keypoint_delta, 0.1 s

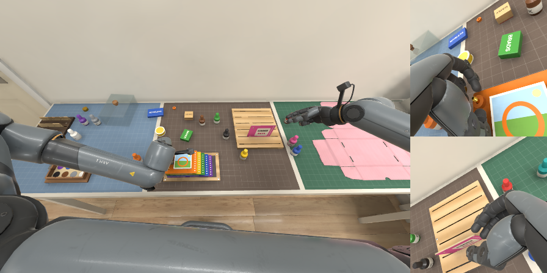R 338 468 398, -82 56 7, 43 54 72, 21, tips 16 28 123, 25 66 124, 6 66 125, -13 40 66. L -149 586 301, -1 100 -2, 35 -2 -94, 15, tips 17 -24 108, 26 -68 109, 6 -44 74, -13 -40 66. Base. Head 4 56. Camera 640, 0 83 56, 100 0 0

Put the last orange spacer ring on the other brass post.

R500500500502502503498498497t500500500i500500501m500500500r500500500 L500488504501500496499500505t500500500i500501500m500500500r500500500 B500500500
